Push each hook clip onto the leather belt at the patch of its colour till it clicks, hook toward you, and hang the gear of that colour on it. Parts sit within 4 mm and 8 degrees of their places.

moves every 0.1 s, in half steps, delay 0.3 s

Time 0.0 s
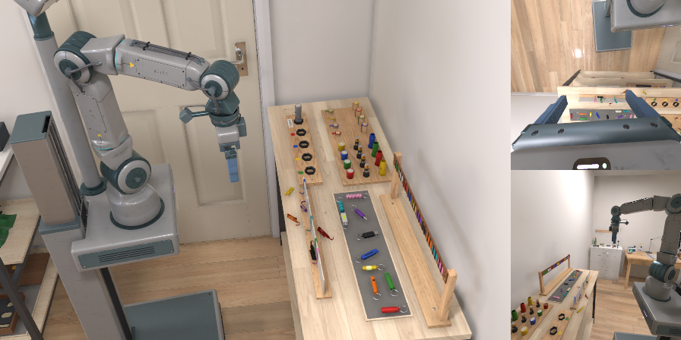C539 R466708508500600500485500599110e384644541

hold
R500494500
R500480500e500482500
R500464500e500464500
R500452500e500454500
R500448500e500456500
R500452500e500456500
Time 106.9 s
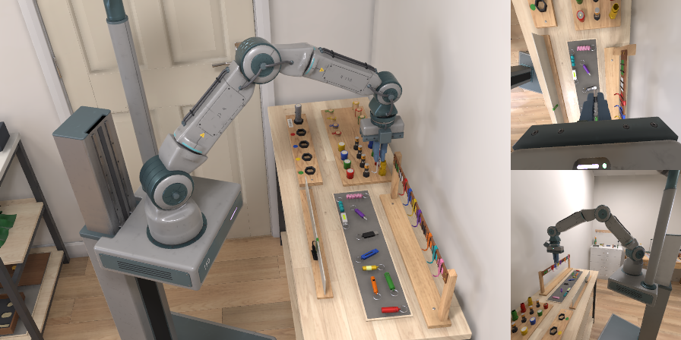C539 R571749554499600500600501504006e489660545

R518502500
R538506501
R554510503498500502500
R556510503
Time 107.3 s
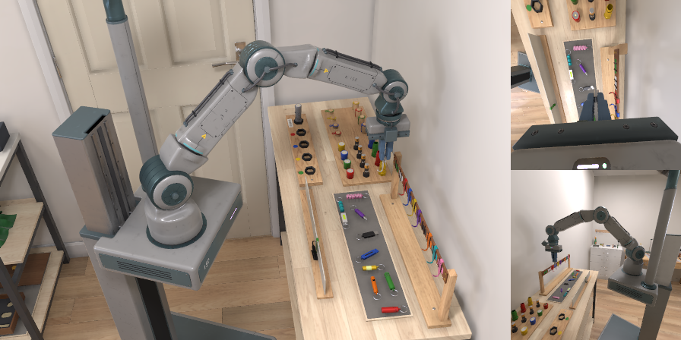C539 R572748554499600500600501504006e490661545

R546512504500500502500
R532514500500502502500
R518518500
R508522501
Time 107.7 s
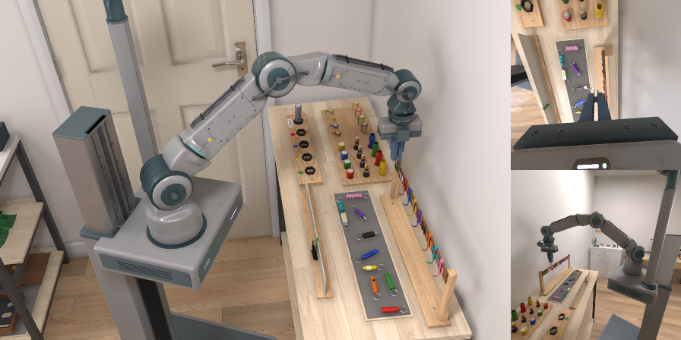C539 R583750555498600498600502504006e499672545

R502528500500500498500
R500536500501500496500
R498548502501500496505
R500536502501500494500
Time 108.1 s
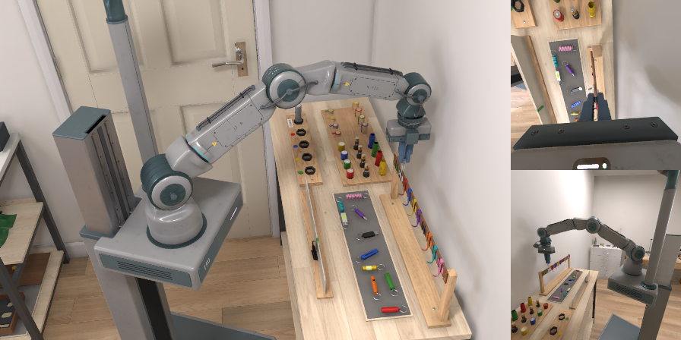C539 R586753555498600498600502503006e502676545

R500516500
hold
hold
hold
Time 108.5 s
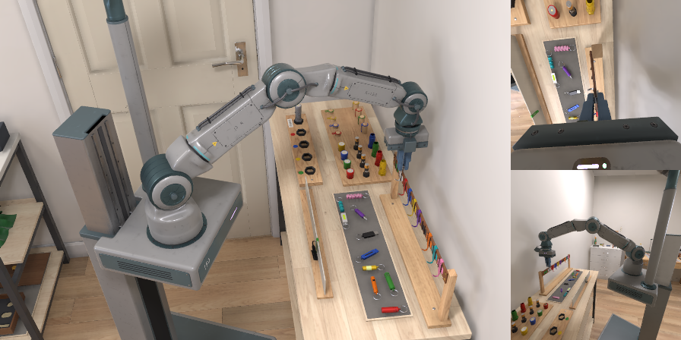C539 R586760555501600499600499503006e501676546

hold
hold
R500500500500500500510
R500500500500500500508
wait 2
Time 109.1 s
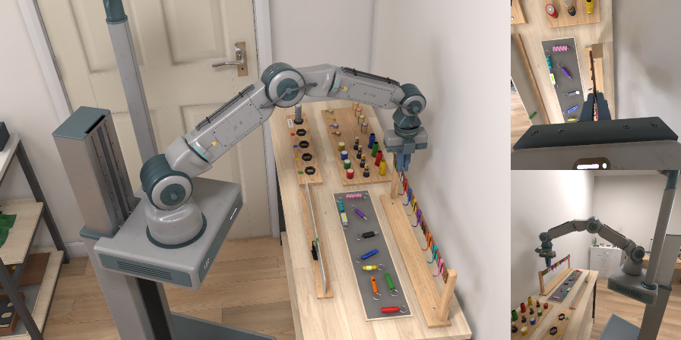C539 R586761555501600499600499503012e501676546

R500490500
R498474500
R498470498
R498484498
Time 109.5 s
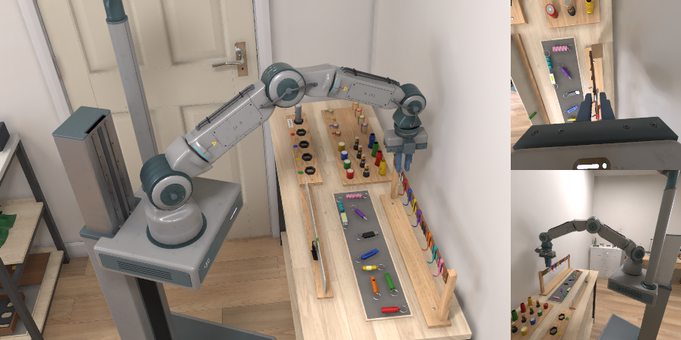C539 R586760555501600499600499503014e501676546

R500500500500500500486
hold
R500502500
hold
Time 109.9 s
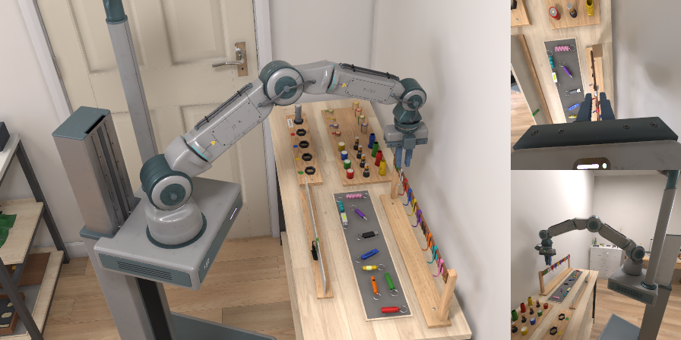C539 R585757555501600499600499503013e500674545

hold
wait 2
R498508500
R500518500
R500522500
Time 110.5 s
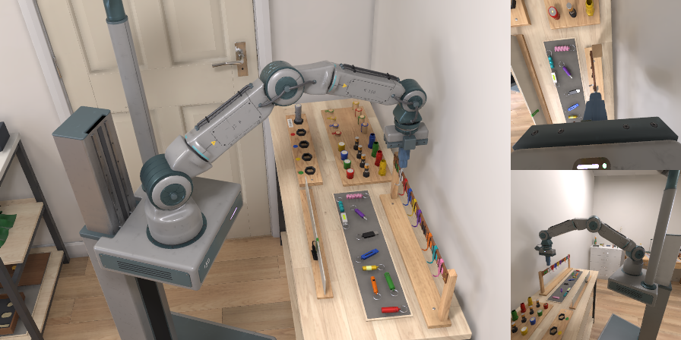C539 R586757555501600499600499503000e500674545

R500522500
R498520500
R498524500
R498532500
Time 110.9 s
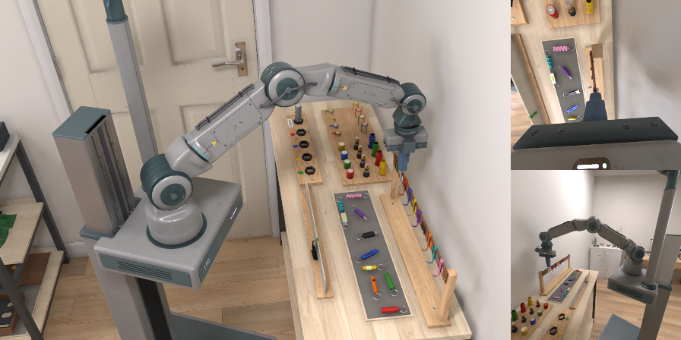C539 R586761555501600499600499503000e501675546

R500538500
R500540500
hold
hold
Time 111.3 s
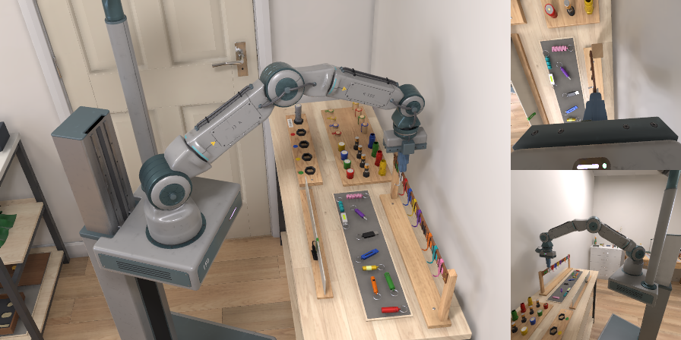C539 R586761555502600499600498503000e501675546

R498508500
R492480497499498504510
R463464487500486502509
R431460475502470500514
R406494460502452500500
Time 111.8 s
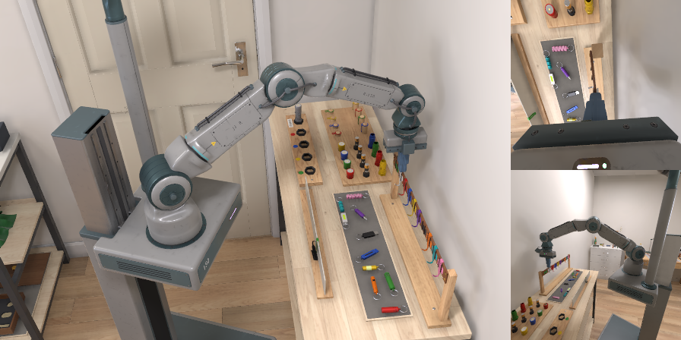C539 R585760555501600499600499504009e500675545

R402530449502440500530
R398550445504432501500
R397550440504430501516
R395552440504430501500
